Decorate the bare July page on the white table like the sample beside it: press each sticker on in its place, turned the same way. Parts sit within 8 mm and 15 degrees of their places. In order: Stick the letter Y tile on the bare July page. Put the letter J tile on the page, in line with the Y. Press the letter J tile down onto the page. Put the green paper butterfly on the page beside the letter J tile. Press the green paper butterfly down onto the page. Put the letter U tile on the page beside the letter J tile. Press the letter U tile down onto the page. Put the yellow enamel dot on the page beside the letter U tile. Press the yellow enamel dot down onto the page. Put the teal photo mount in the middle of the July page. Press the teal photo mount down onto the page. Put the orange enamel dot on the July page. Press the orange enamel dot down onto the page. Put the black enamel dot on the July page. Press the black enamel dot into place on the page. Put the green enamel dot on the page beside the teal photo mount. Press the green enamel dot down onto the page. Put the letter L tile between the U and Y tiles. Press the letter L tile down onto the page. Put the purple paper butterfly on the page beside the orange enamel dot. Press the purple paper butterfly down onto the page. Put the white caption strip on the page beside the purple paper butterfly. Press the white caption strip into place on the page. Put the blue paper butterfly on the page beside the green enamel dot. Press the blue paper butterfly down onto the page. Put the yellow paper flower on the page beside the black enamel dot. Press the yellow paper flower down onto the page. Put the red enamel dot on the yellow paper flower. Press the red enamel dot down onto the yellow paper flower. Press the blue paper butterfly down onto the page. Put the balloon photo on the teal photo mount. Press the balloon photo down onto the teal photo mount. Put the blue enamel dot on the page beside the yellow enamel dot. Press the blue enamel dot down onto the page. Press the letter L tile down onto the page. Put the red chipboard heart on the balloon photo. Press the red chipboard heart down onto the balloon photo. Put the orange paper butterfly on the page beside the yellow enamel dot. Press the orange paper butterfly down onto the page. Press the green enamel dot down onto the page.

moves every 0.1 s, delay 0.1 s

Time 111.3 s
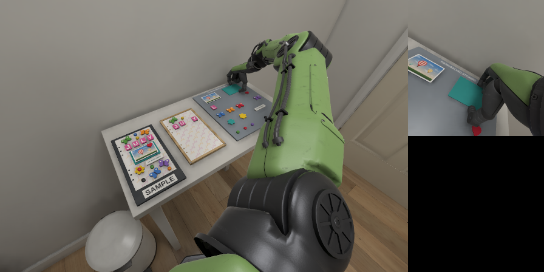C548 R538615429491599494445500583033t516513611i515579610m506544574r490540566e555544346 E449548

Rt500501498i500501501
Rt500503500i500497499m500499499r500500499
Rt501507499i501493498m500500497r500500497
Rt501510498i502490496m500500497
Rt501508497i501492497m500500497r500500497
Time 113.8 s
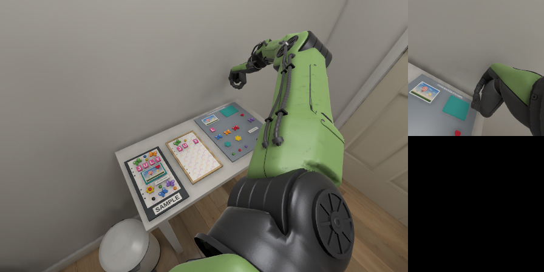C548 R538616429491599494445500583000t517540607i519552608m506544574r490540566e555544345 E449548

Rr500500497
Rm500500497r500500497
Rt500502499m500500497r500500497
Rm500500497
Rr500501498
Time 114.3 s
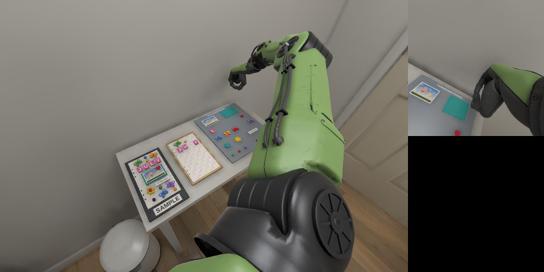C548 R538616429491599494445500583000t518540606i520551608m506544570r490541562e555544345 E449548

R500499500t499496503i499504503m500500501r500501500
Rt498484507i497519507m500500503r500500503
Rt498473509i496529507m500500505r500499505
Rt498476506i497526505
Rt497486502
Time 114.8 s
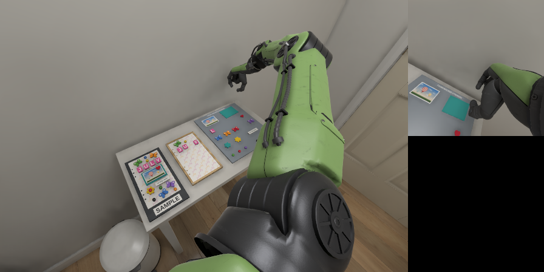C548 R538616429491599494445500583025t516519615i516575615m507544573r490540565e555544345 E449548

Rt498494500
hold
hold
R500494500500499501500t502500500
R500487500500498502500
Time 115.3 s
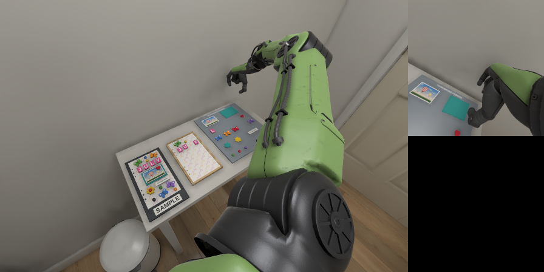C548 R538615429490599494444500583039t514510616i515584617m506544574r490540566e555544345 E449548

R501480500499497502500
R502476498498496502500
R502481497498496501500
R501489497498497500500
R501496498
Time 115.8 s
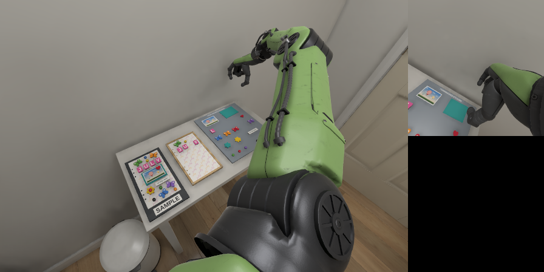C548 R539606428488599491439500580039t515510616i515584617m506544574r490540566e555543345 E449548

R500499499
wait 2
R500501499
R500505499e501505500
R500511500e500512500
R500517500e500518500
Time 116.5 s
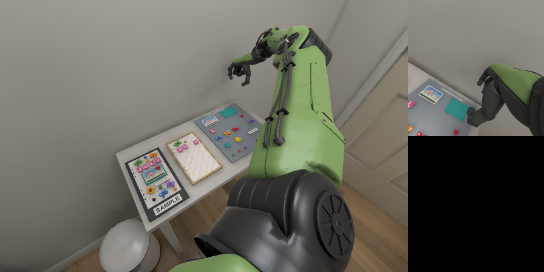C548 R539606428488599490439501579039t515510616i515584617m506544574r490540566e555543346 E449548

R500522500e501520500
R500524500e501521500
R500523500e501522500
R500522500e501522500
R499521500e500522500
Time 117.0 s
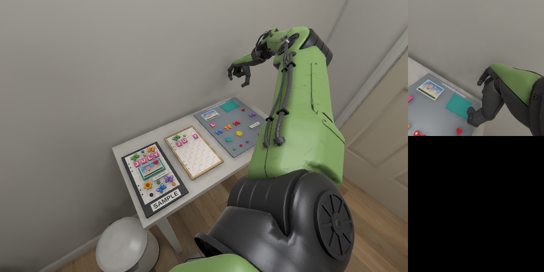C548 R539607428488599490439501579039t515510616i515584617m506544574r490540566e555544345 E449548

R499522500e501522500
R500522500e501522500
R500522500e501522500
R500521500e500522500
R500521500e500522500
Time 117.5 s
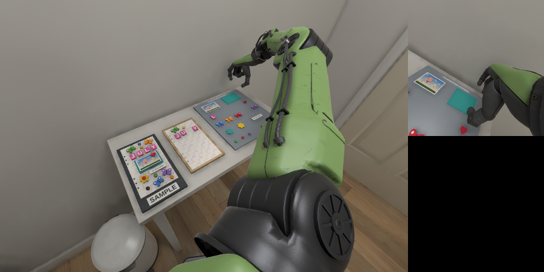C548 R539607428488599490439501579039t515510616i515584617m506544574r490540566e555544345 E449548

R500522501e501522500
R500522500e501522500
R500522500e501522500
R500519500e500521500
R500514500e499519500
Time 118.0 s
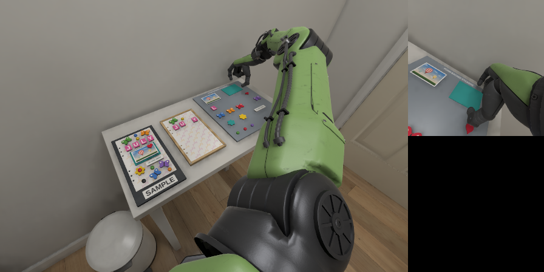C548 R539607428488599490439501579039t515510616i515584617m506544574r490540566e555544345 E449548

R500508500e499512500
Re500505500
hold
hold
hold
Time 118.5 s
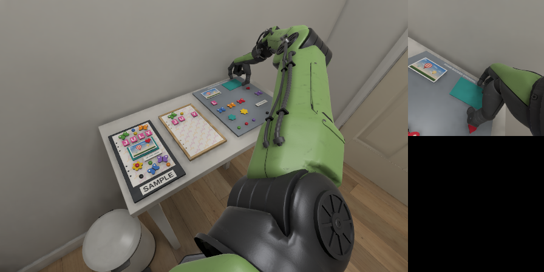C548 R539605428488599490439501579039t515510616i515584617m506544574r490540566e555542345 E449548

R496505504502501499500
R494509506503502498500
R495509505502502498500
R498506502501501499500t500502497i500498497
R500504500t500503500i500497500
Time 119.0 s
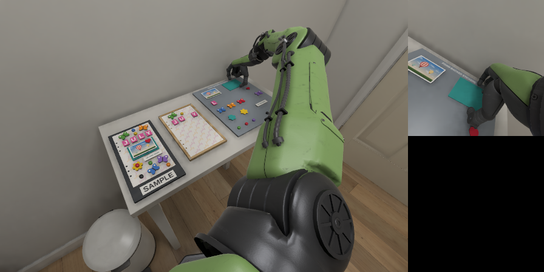C548 R538608430490599493441500581039t515510615i515584616m506544574r490540566e554542346 E449548

R501504500t500507499i500493499m500500497r500500497
R500504500500500500500t500510499i501490498e500501500
Rt500511498i501491497m500500497r500500497
R500505500t500509499m500500497r500500497
R500505500500500500500t501510498m500500497r500500497
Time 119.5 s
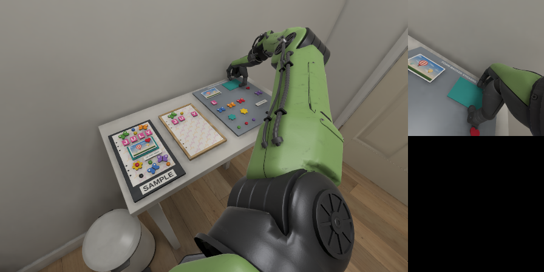C548 R538609430491599493441500581033t515513613i516577614m507544571r490540563e554542346 E449548

Ri501493498m500500497r500500497
R500504501500500500500m500500497r500501497
Rt500511498i501493498m500500497
R500500500e501497500
R500495500m500500497r500501498e501491500
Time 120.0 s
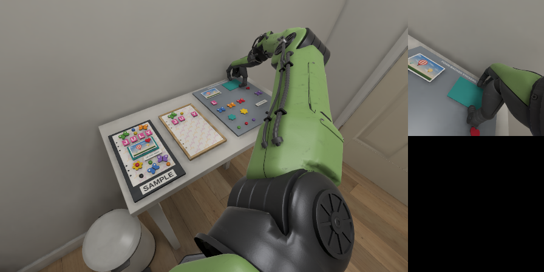C548 R538609430491599494441500581033t516513613i516578613m507544565r490541558e554543346 E449548

R499487500e501485500
R499479499e500481500
R500473499e499478500
R500473499e499477500
R500476499e499478500
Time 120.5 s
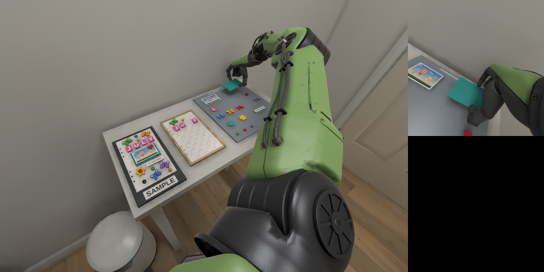C548 R538608430491599493441500581033t515514613i516579614m507544563r490542556e554544346 E449548

R500476499e500478500
R500477499m500501500r499501499e500478500
R499477499e500478500
R499478499e500478500
R500477499e500478500
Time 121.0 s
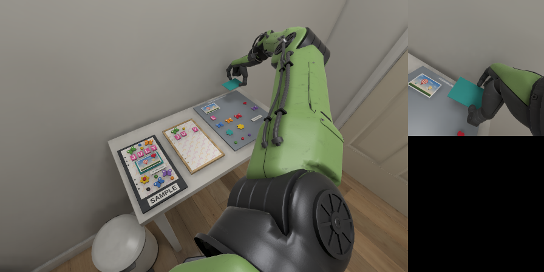C548 R537608430491599493441500581033t515514613i516579614m507545563r489543555e554542346 E449548

R500477499e500478500
R500478499e500478500
R500477499e500478500
R500478499e500478500
R500480499e500479500
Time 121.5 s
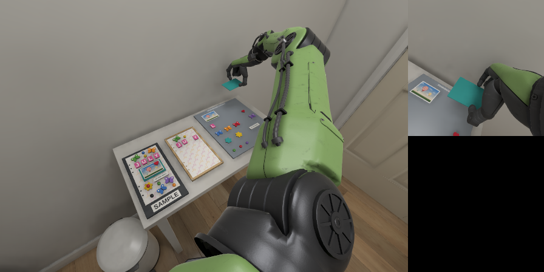C548 R538608430491599493441500581033t515514613i516579614m507545563r489543555e554542346 E449548

R500484499e501480500
R500490499e501487500
R500496500
hold
hold
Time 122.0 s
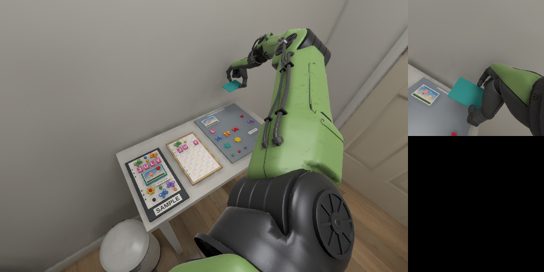C548 R538610430491599494441500581033t515514613i516579614m507545563r489543555e554543346 E449548

R499499500
hold
R499498499
R497496496498498502500
R493494491497496504500
R487496483495493506500
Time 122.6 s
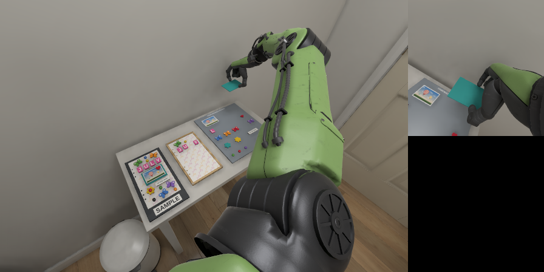C548 R537609429490599493440500580033t515514613i516579614m507545563r489543555e554542346 E449548

R481501476493492508500
R474509471492492510500
R469516469492492510500
R466521468494493508500t501510498
R466524469495494507500
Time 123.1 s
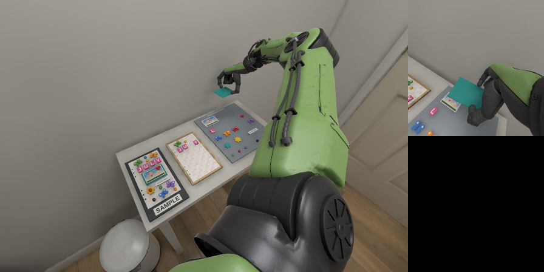C548 R525612416477595478430499571033t515514613i516579614m507545563r489543555e558542344 E449548

R466525469497496506500
R467526470498498504500
R467527470500500503500
R468526470
R469526468502502500500
